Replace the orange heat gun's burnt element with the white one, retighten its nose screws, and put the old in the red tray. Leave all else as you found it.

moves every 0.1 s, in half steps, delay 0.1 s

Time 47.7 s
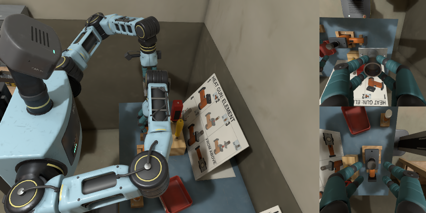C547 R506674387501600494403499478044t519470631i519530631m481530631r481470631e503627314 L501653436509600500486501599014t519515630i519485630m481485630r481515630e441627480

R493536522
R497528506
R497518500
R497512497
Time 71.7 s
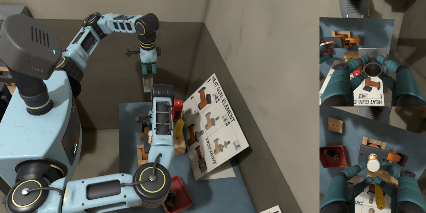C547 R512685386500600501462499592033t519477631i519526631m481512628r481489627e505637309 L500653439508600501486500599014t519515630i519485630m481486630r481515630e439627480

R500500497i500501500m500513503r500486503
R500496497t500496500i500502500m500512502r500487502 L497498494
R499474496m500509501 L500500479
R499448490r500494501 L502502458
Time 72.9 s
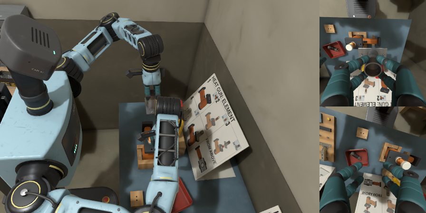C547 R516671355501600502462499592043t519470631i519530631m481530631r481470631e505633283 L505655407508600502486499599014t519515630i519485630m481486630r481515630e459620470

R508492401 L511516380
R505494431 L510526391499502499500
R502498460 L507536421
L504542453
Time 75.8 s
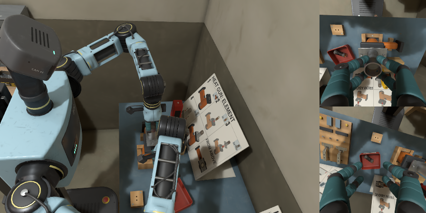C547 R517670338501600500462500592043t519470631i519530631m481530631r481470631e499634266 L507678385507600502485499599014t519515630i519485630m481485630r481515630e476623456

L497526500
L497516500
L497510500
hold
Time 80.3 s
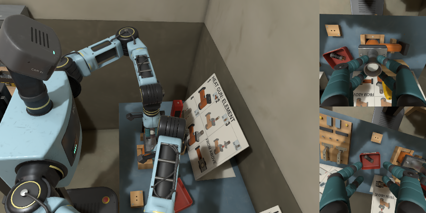C547 R517670338501600500462500592043t519470631i519530631m481530631r481470631e499634266 L507684385507600502486499599018t519517630i519483630m481483630r481517631e477626456

Li500496500m500496500
Lr500503500
Lm500498500r500503500
L497496500t500506500i500494500m500493500r500507500
L497478500499500499500t500507500i500493500m500493500r500507500
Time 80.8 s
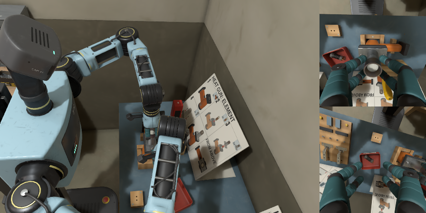C547 R517670338501600500462500592043t519470631i519530631m481530631r481470631e499634266 L507685385507600502486499599026t519521631i519479630m481480630r481521631e477626456

L497458500m500494500r500506500
L497450500500500497500
L497454500500502497500i500498500m500498500
L497466500
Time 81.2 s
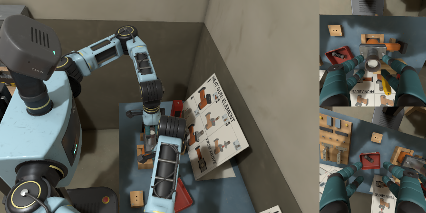C547 R517670338501600500462500592043t519470631i519530631m481530631r481470631e499634266 L507680385508600501486500599039t519528631i519473630m481473631r481527631e476625456

L499478501
L499488501
L499492501
hold
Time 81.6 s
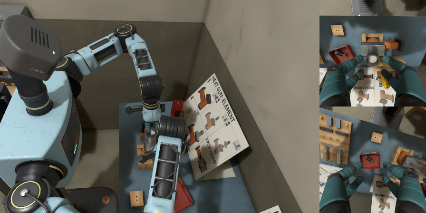C547 R517670338501600500462500592043t519470631i519530631m481530631r481470631e499634266 L507675385509600501487500599040t519528631i519472630m481472631r481528631e475623456

hold
hold
hold
L500476503499496499500e496484498
L504454507499490499500t500507500i500493500m500493500r500507500
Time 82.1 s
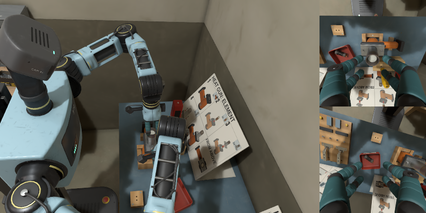C547 R517670338501600500462500592043t519470631i519530631m481530631r481470631e499634266 L507675385509600501487500599040t519528631i519472630m481472631r481528631e475623456

L514448522499472501500t500511500i500488500m500489500r500511500
L526460538499454501500
L538476554497436503500r500507500
L545486565497424503500
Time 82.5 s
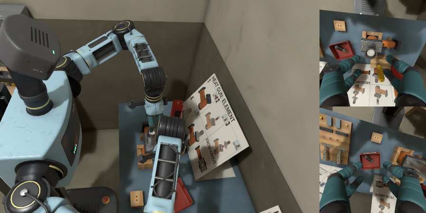C547 R517670338501600500462500592043t519470631i519530631m481530631r481470631e499634266 L509668388508600502475501597057t519537631i519463630m481464631r481536631e474620457

L547492570497420503500
L549494572497418503500e484500518
L547494570497418503500e485498513
L549494569497418503500e488498511
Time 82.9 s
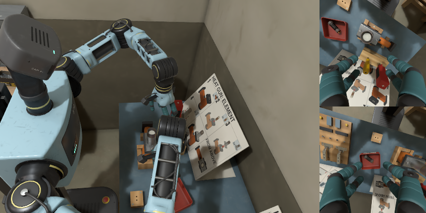C547 R517670338501600500462500592043t519470631i519530631m481530631r481470631e499634266 L517667399505600502437501578062t519539631i519461630m481461631r481539631e471620460

L549494569496418501500e491500508
L549494569497418503500
L549494572499418501500
L547496570499418501500
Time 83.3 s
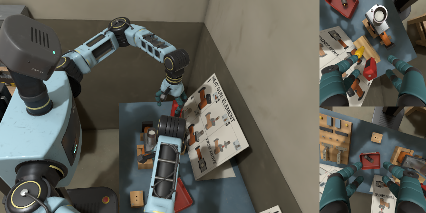C547 R517670338501600500462500592043t519470631i519530631m481530631r481470631e499634266 L525666410502600502409501542062t519539631i519461630m481461631r481539631e469620462

L545502565499424501500
L540510556497432500500
L528526540497452500500
L514536525500470500500
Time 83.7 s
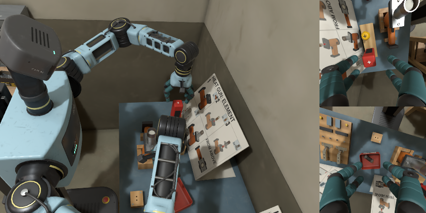C547 R517670338501600500462500592043t519470631i519530631m481530631r481470631e499634266 L533666421500600500400500495062t519539631i519460630m481461631r481539631e469622462

L505532512
L501518504501494499500
hold
hold
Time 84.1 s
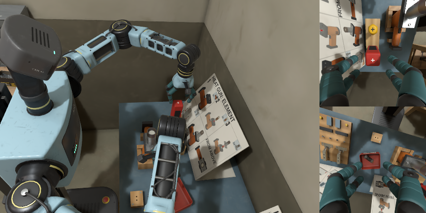C547 R517670338501600500462500592043t519470631i519530631m481530631r481470631e499634266 L535671424500600500401500486062t519539631i519460630m481461631r481539631e469623463

hold
L499518499500504500500t500497500i500504500m500504500r500496500e501502499
L500538497500506500500t500492500i500512500m500511500r500489500e503510500
L500560497500506500500t500497500i500505500m500505500r500495500e504518502
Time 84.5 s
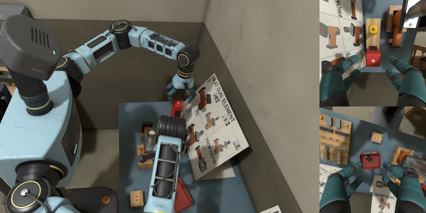C547 R517670338501600500462500592043t519470631i519530631m481530631r481470631e499634266 L535673424500600501401500487056t519536631i519464630m481464631r481536631e469624463

L499572499499506499500t500491499i500513499m500512499r500488499e506526503
L497576497t500502500i500497500m500496500r500503500e506530503
L496574498e503526503
L497564500500500500500i500493501
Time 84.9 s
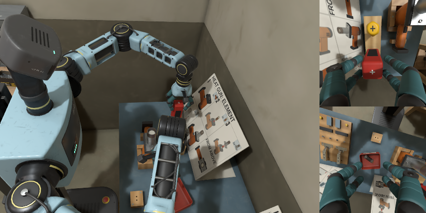C547 R517670338501600500462500592043t519470631i519530631m481530631r481470631e499634266 L535684423500600500401500490046t519532630i519470630m481470630r481531631e470627464

L497548500
L496530498
hold
hold
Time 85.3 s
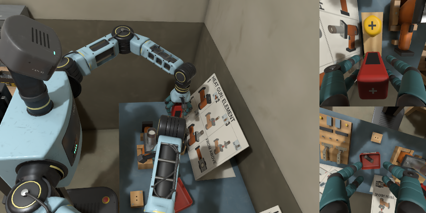C547 R517670338501600500462500592043t519470631i519530631m481530631r481470631e499634266 L535692423500600500401500490055t519535631i519464631m481464631r481535631e470630464

Lt500494500i500506500m500506500r500494500
Lt500488500i500512500m500512500r500488500
Lt500488500i500512500r500488500
Lt500489500i500512500m500512500r500489500
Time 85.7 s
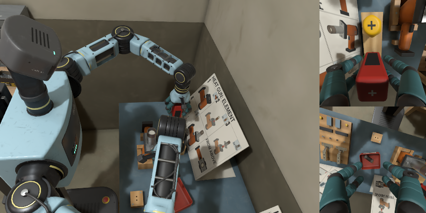C547 R517670338501600500462500592043t519470631i519530631m481530631r481470631e499634266 L535692423500600500401500490038t519526631i519472631m481472631r481528631e470630464

Lt500497499i500508498m500507499r500493498
Lt500487495i500523491m500522492r500478492
Lt500478490i500537482m500536483r500464483
Lt500475490i500538481m500538482r500462481
L499498499i500537482r500462481
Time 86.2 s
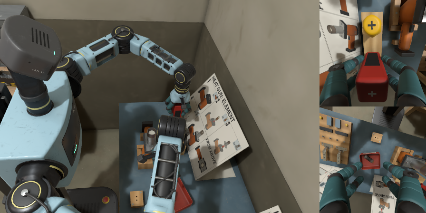C547 R517670338501600500462500592043t519470631i519530631m481530631r481470631e499634266 L535692424500600500401500490033t519524630i519475631m481474631r481526631e470630464

Lt499480493i500533485m500533485r500465484
Lt499485495i500526490m500526490r500473489
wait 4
L499496499
hold
hold
R497498503501504504500t500494500i500506500m500506500r500494500 L497472500
R495496507505512509500t500482500i500518500m500518500r500482500 L497444500
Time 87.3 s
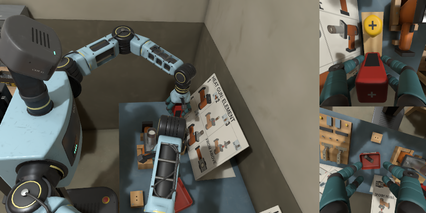C547 R517670338501600500462500592044t519470631i519530631m481530631r481470631e499634266 L535692423500600500401500490034t519524630i519474631m481474631r481526631e470630464

R495492515509524519500t500481500i500519500m500519500r500481500 L499408499
R495490521514534528500t500486500m500515500r500485500 L494384497t499484495i500528489m500528489r500470488
R496488528519544536500 L484366485500498500500t499481493i500531486m500532486r500467485
R494488532523550541500e503512503 L466362471499494501500t499479492i500535484m500535483r500464483e492448491
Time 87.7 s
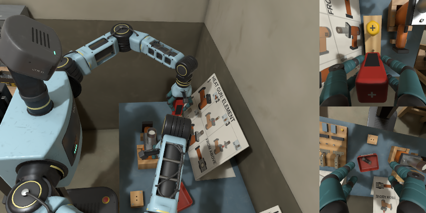C547 R517669341490599506475492596080t519451631i519548631m481548631r481452631e500635268 L535678423500600500401500490034t519524630i519475631m481474631r481526631e469625463

R493486534525554545500 L446360452497490500500t500477491i500536482m500537481r500462481e488444492
R491486535525556545500 L427364437496486501500e486444491
R491486535525556545500 L409378423496486501500e483448491
R492486536525556545500 L397398412496486501500e483452491
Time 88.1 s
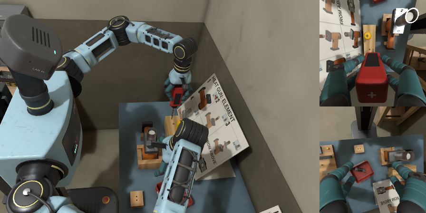C547 R516667347471593524508477597083t519450631i519549631m481549631r481451631e499638267 L527657416501600498401500484033t519524630i519475630m481474631r481526631e467616463

R494486535525556545500 L394436410499490501500
R494486535525556545500 L400472415499492501500
R491488535525556545500 L417498432
R491488535525556545500 L438508449
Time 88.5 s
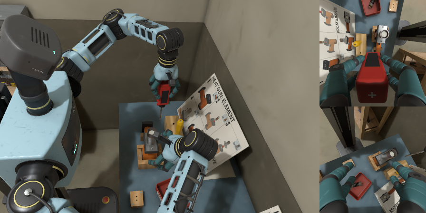C547 R515665353461581544539472588083t519450631i519549631m481549631r481450631e499641266 L513647404501600497402501479033t519524630i519475630m481474631r481526631e465612462

R490488536525556545500 L461506468
R490488536525556545500
R488490540526556547500
R488490543526556547500
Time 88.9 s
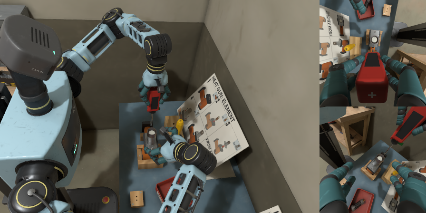C547 R514663360460564566570475567083t519450631i519549631m481549631r481450631e495646261 L506648398501600497402500478033t519524630i519475630m481474631r481526631e465611462

R483492550525556545500e476524473
R483496559523554544500e480520478 L497498500
R478504571521546538500e492518494
R476512578518538529500
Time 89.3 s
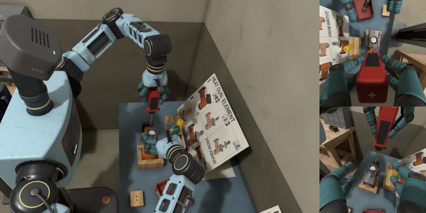C547 R512661369472543586593492535083t519450631i519549631m481549631r481450631e491651256 L505648397500600497402500478033t519524630i519475630m481474631r481526631e465611462

R478516574512524519500
R481516560
R485512537
R490506519
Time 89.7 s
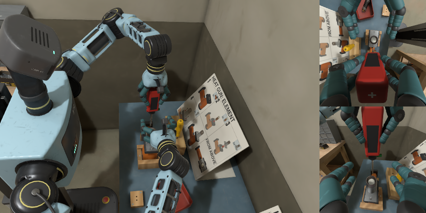C547 R509663381479535591597501522083t519450631i519549631m481549631r481450631e493653260 L505648397500600497402500478033t519524630i519475630m481474631r481526631e465611462

hold
hold
Lt499478492i501536483
hold
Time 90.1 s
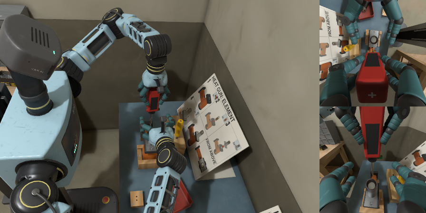C547 R509664382479535592598500522083t519450631i519549631m481549631r481450631e494654260 L505648397500600497402500478033t519524630i519475630m481474631r481526631e465611462

R492504512501498499500
R484512533501494499500
R477520553
R475524565500494500500
R474520558500496500500
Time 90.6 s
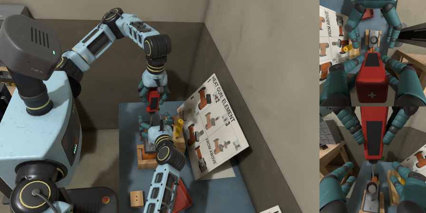C547 R507665386477534591597500524083t519450631i519549631m481549631r481450631e496655264 L505648397500600497402500478033t519524630i519475630m481474631r481526631e465611462

R468514537
R465506512e505492506
R462500497
R468498491
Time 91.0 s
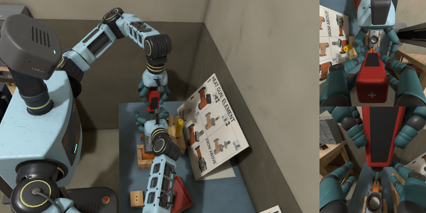C547 R503668394475534591597500526084t519450631i519550631m481549631r481450631e498656270 L505648398500600497402500478033t519524630i519475630m481474631r481526631e465611462

hold
R498496491i500495501
R521494481
R536490457i500495501
